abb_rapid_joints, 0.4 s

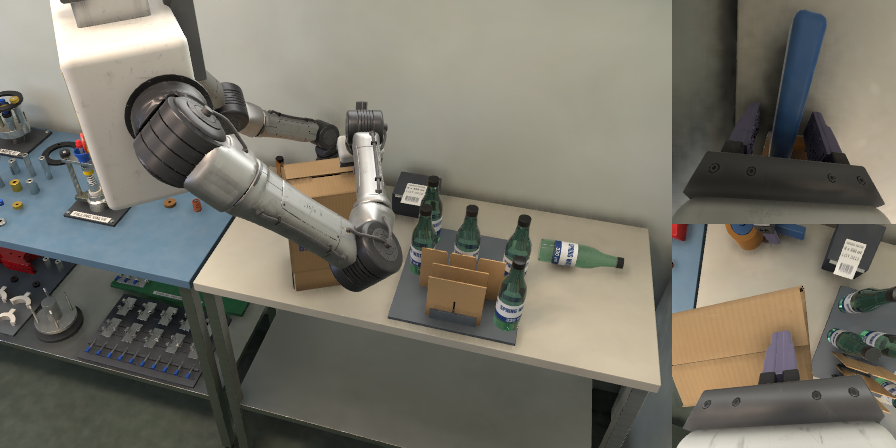R joints 42 15 -66 101 49 -76 -7, 445 73 1175, 10 46 -88, 97 -22 0, 0. L joints 25 20 -15 38 42 -53 -55, 518 382 881, 20 -17 -97, -63 -78 1, 56. Torso joints 678. Base. Camera -27 -1029 2039, 27 71 -66, 93 -37 -3
T_ROB_R: MoveAbsJ [42.3,14.7,-65.8,101.1,48.7,-75.9,-6.7], vmax, fine, tool0;
T_ROB_R: g_MoveTo 0.0;
T_ROB_L: MoveAbsJ [24.6,20.5,-15.1,38.2,42.1,-52.6,-54.6], vmax, fine, tool0;
T_ROB_L: g_MoveTo 55.8;
Set_torso [677.6];
Set_base [0.0,0.0,0.0];

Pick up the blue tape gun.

T_ROB_R: MoveAbsJ [42.1,14.8,-65.9,101.0,48.6,-75.8,-6.7], vmax, fine, tool0;
T_ROB_L: MoveAbsJ [24.6,20.4,-15.1,38.0,42.1,-52.5,-54.7], vmax, fine, tool0;
T_ROB_L: g_MoveTo 4.4;
